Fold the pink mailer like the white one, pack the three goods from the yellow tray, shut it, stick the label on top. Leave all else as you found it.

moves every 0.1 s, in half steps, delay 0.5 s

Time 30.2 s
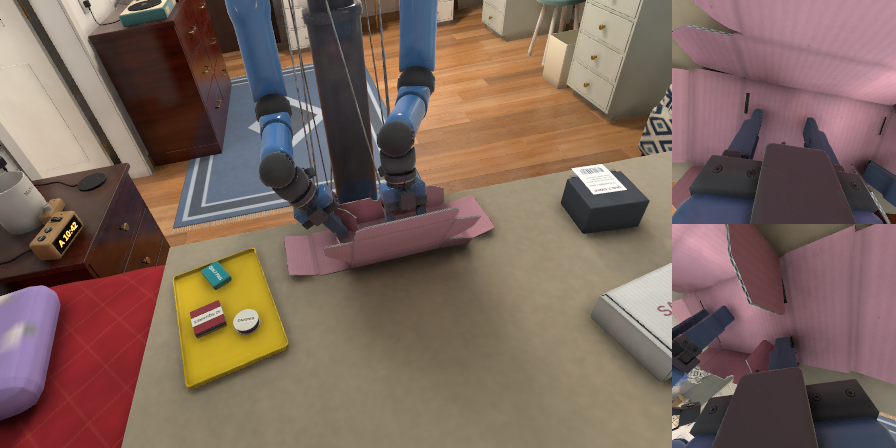C542 R479670435550587501414550486000e436624512 L514671426506596471402501483060e532623519

R466506458
R436504459
R416500477502498501540
R442474488496488502540
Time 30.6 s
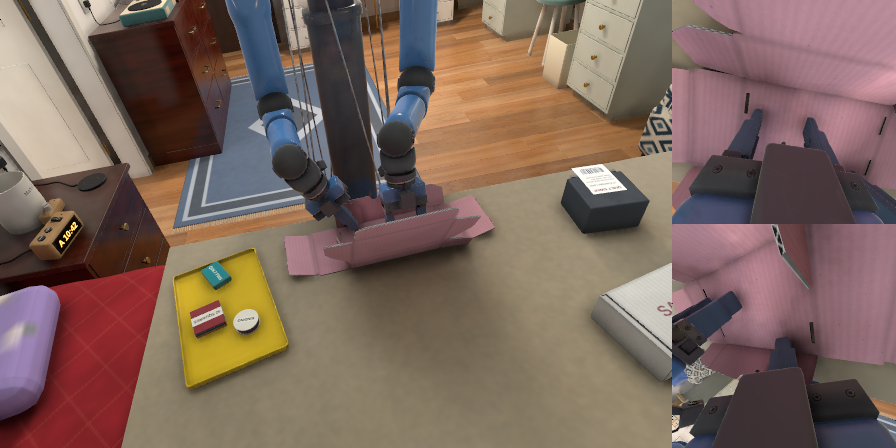C542 R483670440550586500414550486000e436625516 L514671427506596471402501483060e532623519

R480448493491476506540
R501440496488468506540
R506446495485464507540
R505468493481456509540
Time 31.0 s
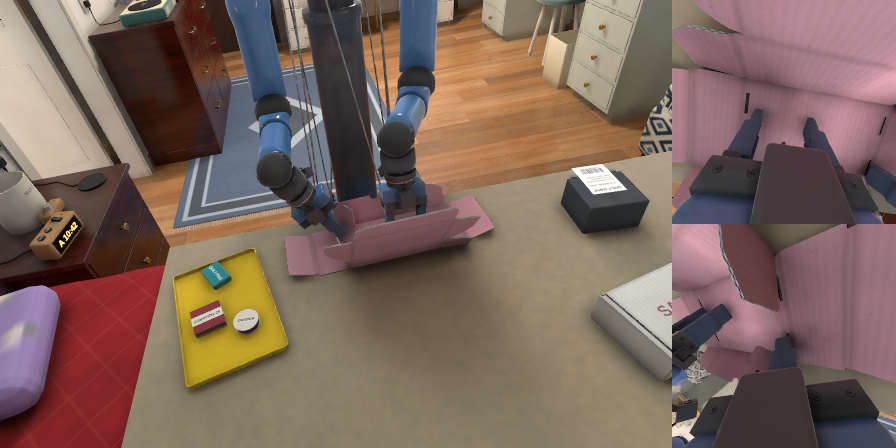C542 R470670434550586501415550486000e434624512 L514671427506596471402501483060e532623519

R500488493481450509540
R497496490480448511540
R496496488479448509530
R499494487479446509500
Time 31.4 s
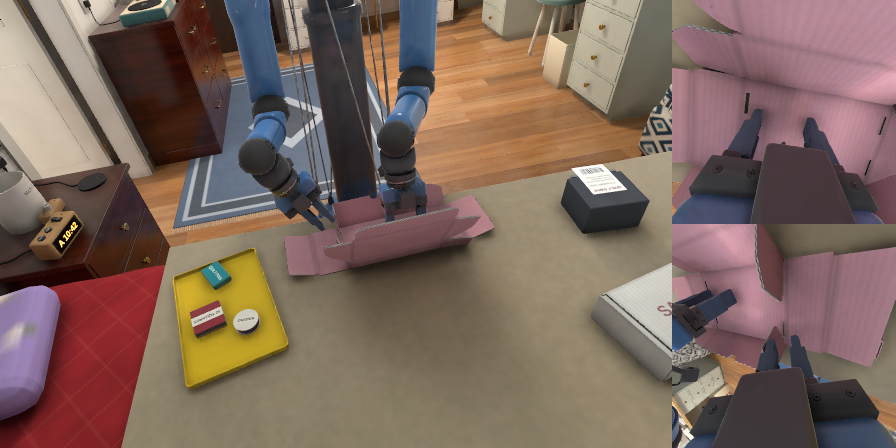C542 R468657433546589503419544462034e434623508 L514671427506596471402500483060e532623519

R503492485479446509500
R510494483479448509500
R516494482477448511500
R518496481479446512500
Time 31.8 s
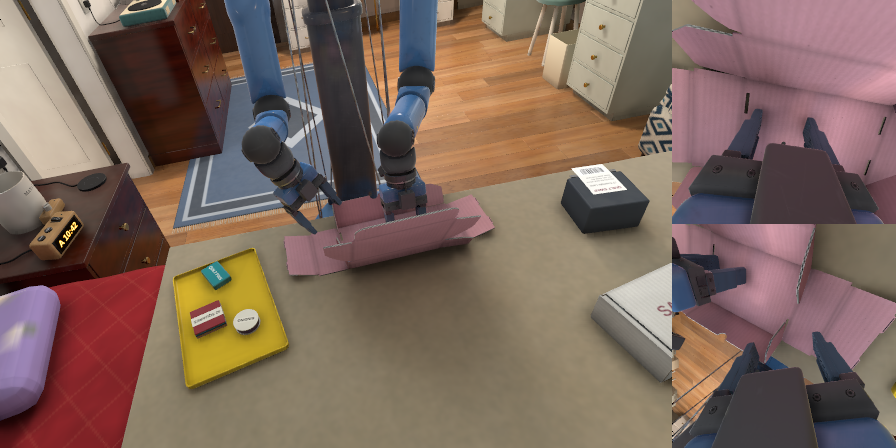C542 R467655433539592505435532431085e435623506 L514671427506596471402501483060e532623519

R522496479480446511500
R522496479479448509500
R521496481480452508500
R515498486488470506500
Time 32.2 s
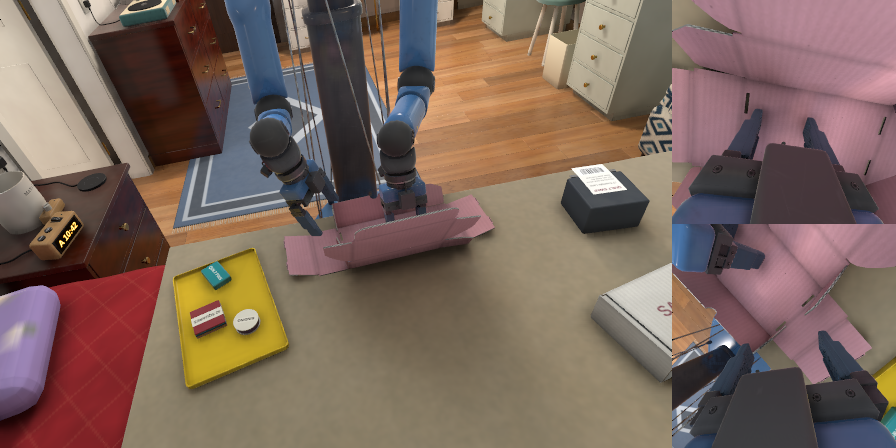C542 R469652430529596503472511405093e438621502 L514671427506596471402501483060e532623519

R506502492496490502500
hold
hold
hold
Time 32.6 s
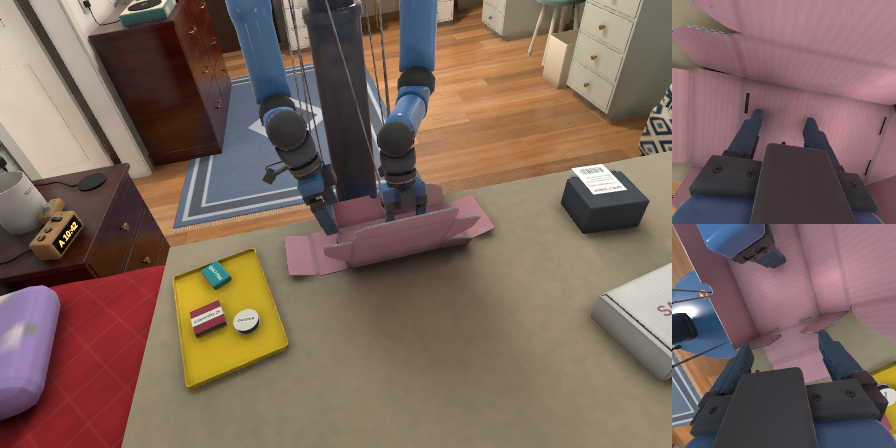C542 R473651427522597497511494401093e441621500 L514671426506596471402501483060e532623519

R502504494
R501506491
R503506490
hold
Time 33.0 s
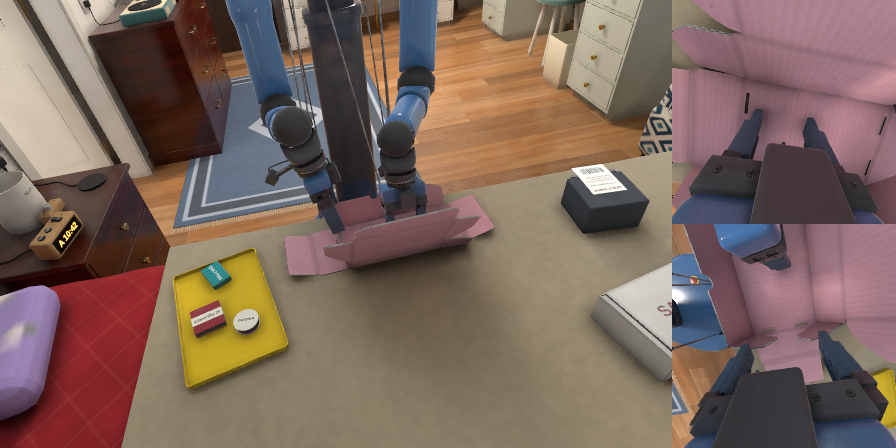C542 R474650426522598496516492402093e441620500 L514671426506596471402501483060e532623519

hold
R502504494
hold
R501510491504498501500
R501524488509498501500
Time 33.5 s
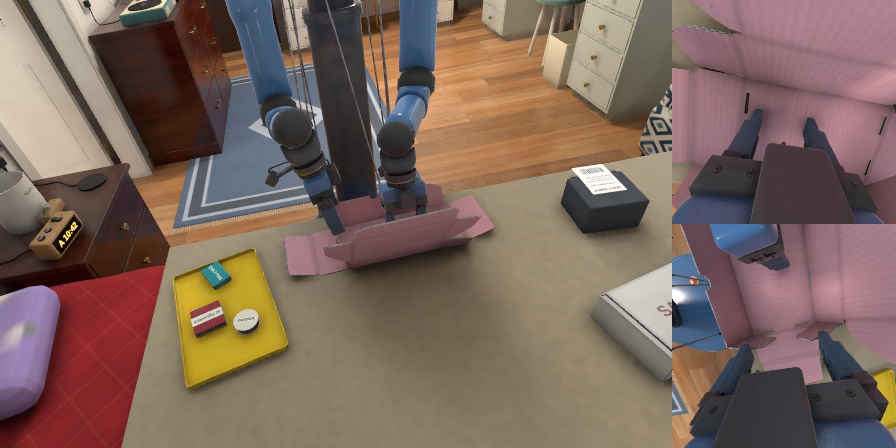C542 R474651426522598496516492402093e441620500 L514671426506596471402501483060e532623519

R502532487510498503500
R503528490509498501500
R500522493506500502500 L505526503504502505460
R500526497 L508488503505504511460
R502528501500500500488 L518452506504504518460
R504532505 L534430512504502522500
